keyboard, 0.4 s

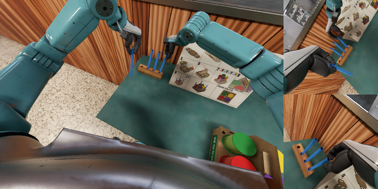R 150 351 471, -9 99 5, 2 -4 100, 25, tips 15 27 125, 24 67 125, 6 67 125. L -45 274 394, -14 99 5, -66 -5 -75, 5, tips 15 -37 124, 24 -57 125, 7 -57 125. Base. Camera 532, 0 86 51, 100 0 0

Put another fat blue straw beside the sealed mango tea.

R> a1 f3 L> x5 thumb 1 -3 0 middle 0 1 -1
